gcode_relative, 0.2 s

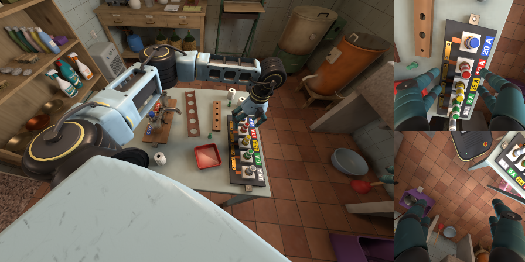R 388 -322 254, 0 0 -100, 38 93 0, 112, tips 19 -66 131, 19 66 131, -19 66 131, -19 -66 131. L 496 61 102, 0 0 -100, 64 -77 0, 69, tips 18 43 131, 19 -43 131, -19 -42 131, -19 42 131. Base. Head 35 57. Camera 111 38 542, 44 31 -84, 57 -82 0

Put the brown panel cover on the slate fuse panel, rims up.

T2 G91 G1 X3.0 Y38.5 Z18.7 A0.0 B-0.1 C0.4 S70.0
